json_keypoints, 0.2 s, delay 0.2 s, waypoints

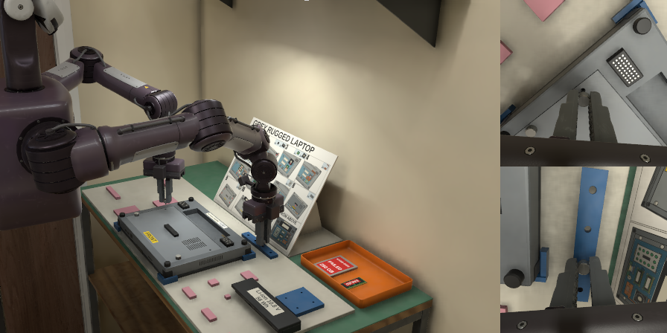R 602 -65 821, 0 0 -100, 96 27 0, 12. L 425 213 864, 0 0 -100, 76 -66 0, 11. Base. Camera -70 -1274 1564, 43 83 -36, 89 -46 1
{"right": {"points": [601.3, -64.3, 940.6, 586.4, -69.1, 820.6, 616.8, -60.4, 820.6]}, "left": {"points": [425.1, 213.4, 983.7, 436.6, 203.1, 863.7, 413.5, 223.2, 863.7]}, "base": [0.0, 0.0, 0.000]}

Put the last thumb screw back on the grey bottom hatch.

{"right": {"points": [585.8, -64.3, 985.2, 576.8, -68.3, 865.2, 595.6, -61.2, 865.2]}, "left": {"points": [424.1, 212.5, 983.3, 434.6, 214.0, 863.3, 414.7, 212.7, 863.2]}, "base": [-0.4, 0.5, 0.000]}
